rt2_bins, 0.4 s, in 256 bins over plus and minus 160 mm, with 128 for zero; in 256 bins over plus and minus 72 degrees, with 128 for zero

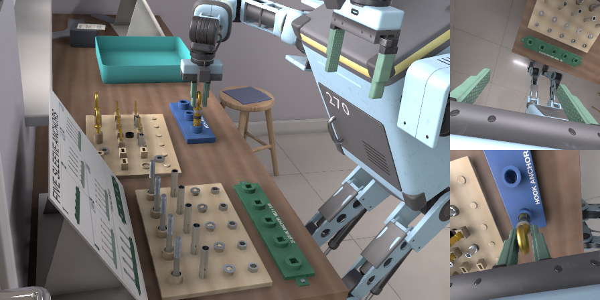R 373 -339 114, 0 -1 -100, -98 19 0, 21. L 368 278 419, 0 0 -100, 0 -100 0, 110. Base. Camera 907 907 689, -40 -79 -47, -91 41 9

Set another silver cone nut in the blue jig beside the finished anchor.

0 128 128 155 128 128 128 181 128 128 128 128 128 128 0 128 128 128
